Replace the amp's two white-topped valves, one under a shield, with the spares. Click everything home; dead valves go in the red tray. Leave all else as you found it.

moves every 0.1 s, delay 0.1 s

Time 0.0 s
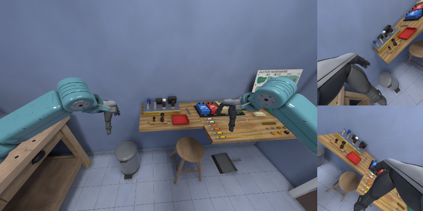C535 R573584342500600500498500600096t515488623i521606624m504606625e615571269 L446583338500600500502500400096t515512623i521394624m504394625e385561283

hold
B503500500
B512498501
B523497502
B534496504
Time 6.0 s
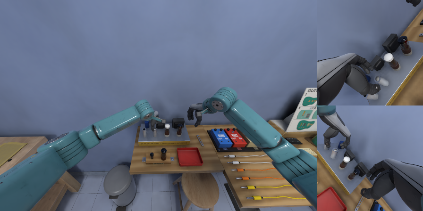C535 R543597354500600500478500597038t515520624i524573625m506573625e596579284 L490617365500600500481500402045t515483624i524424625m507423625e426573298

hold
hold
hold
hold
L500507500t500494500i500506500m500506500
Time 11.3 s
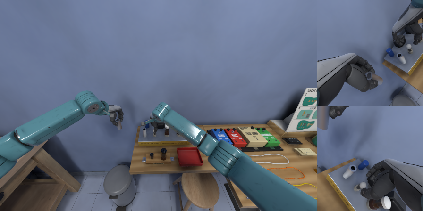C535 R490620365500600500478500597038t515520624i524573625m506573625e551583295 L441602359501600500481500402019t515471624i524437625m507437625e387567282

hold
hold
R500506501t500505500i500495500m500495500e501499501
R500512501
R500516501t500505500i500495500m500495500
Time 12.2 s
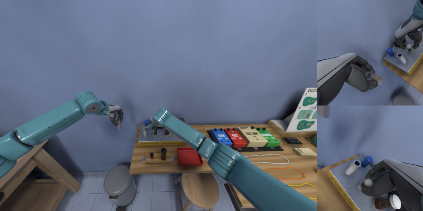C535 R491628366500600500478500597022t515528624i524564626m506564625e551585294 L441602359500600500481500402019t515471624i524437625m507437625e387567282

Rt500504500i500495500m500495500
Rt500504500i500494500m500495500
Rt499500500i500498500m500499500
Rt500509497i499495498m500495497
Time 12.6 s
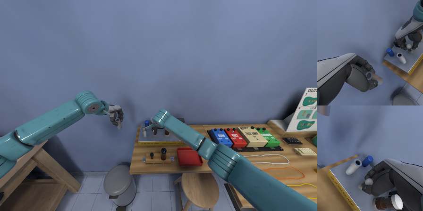C535 R491629366500600500478500597015t515531625i524560626m506560626e551585293 L441602359500600500481500402019t515471624i524437625m507437625e387567282

R500501499t502519493i498491496m500491495
Rt503526490i497487495m499488494
Rt503524491
hold
R500499500i498487495
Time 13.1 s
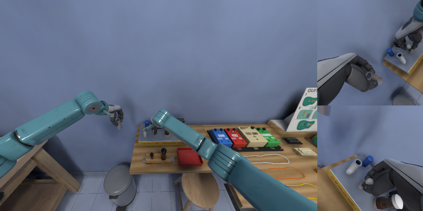C535 R490629366500600500478500597011t515533624i523560625m505559625e551586293 L441602359500600500481500402019t515471624i524437625m507437625e387567282

R500494500
R500488500
R500481500
R500478500
R501475499
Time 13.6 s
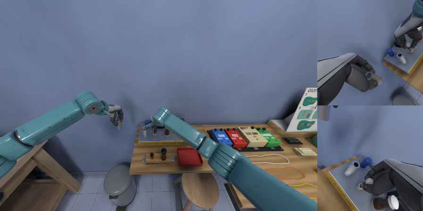C535 R490625366500600500478500597011t515533624i524560625m505559625e551584294 L441602359500600500481500402019t515471624i524437625m507437625e387567282

R504472496500500502500
R516481486499502507500
R529495474498503513500
R536507468497504516500e554529473
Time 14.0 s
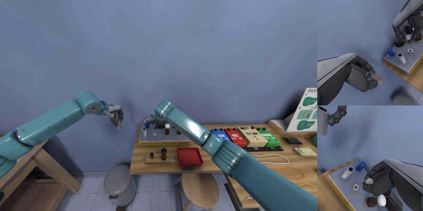C535 R495615361493600499479499598011t515533624i524560625m505559625e562587292 L441603359501600500481500402019t515471624i524437625m507437625e387567282

R538513466497504517500e555527466
R537515467497504518500
R537516469497504518500
R537516473497504517500
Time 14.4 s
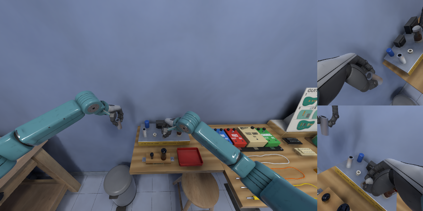C535 R508619349471596498484498599011t515533624i524560625m505559625e579596280 L441603359501600500481500402019t515471624i524437625m507437625e387567282

R537516477497503517500
R537515480497503517500
R536515483497504517500 L500500500500500501500
R535515485498504517500
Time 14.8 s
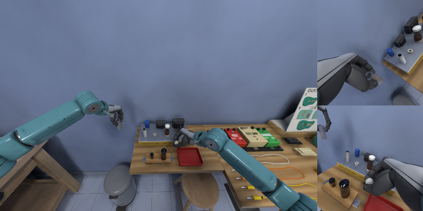C535 R522625338447585496490498599011t515534624i524560625m505559625e597600261 L441603359501600500481500402019t515471624i524437625m507437625e387567282

R534516487498503516500
R530515489498503514500
R524514491498503512500
R515515494499502508500
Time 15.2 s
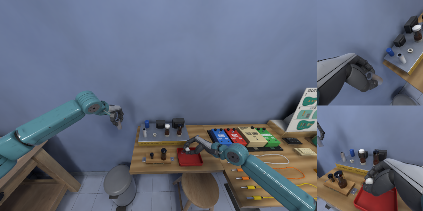C535 R536631332429570497496499600011t515534624i524560625m505559625e608596247 L441603359500600500481500402019t515471624i524437625m507437625e387567282

R508514497
R502509499
Rt502522491i497486494m501489495
hold
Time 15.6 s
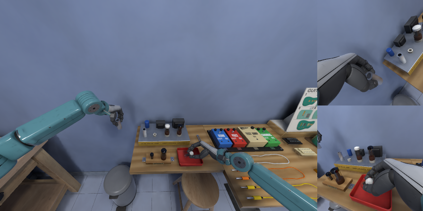C535 R540636331424565498497500600011t515534624i524560625m505559625e610596243 L441603359500600500481500402019t515471624i524437625m507437625e387567282

R500500500
hold
hold
R500508500t502520493i497488496m499491496
